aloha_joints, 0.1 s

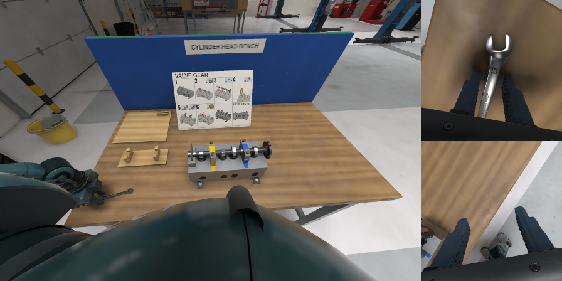R joints 77 80 -40 117 -93 115 62, 376 -418 394, 28 -15 -95, -51 -86 -1, 58. L joints 41 99 -90 116 -108 44 141, 222 471 12, 0 0 -100, 89 45 0, 28. Torso joints 466. Base. Head 10 49. Camera 106 14 572, 65 12 -75, 18 -98 0
[0.715, 1.724, -1.575, 2.016, -1.890, 0.760, 2.468, 0.25, 1.339, 1.397, -0.699, 2.036, -1.622, 2.015, 1.076, 0.53, 0.466, 0.000, 0.000, 0.000, 0.177, 0.849]

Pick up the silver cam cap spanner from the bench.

[0.715, 1.724, -1.575, 2.016, -1.890, 0.760, 2.468, 0.01, 1.339, 1.397, -0.699, 2.036, -1.622, 2.015, 1.076, 0.53, 0.466, 0.000, 0.000, 0.000, 0.177, 0.849]
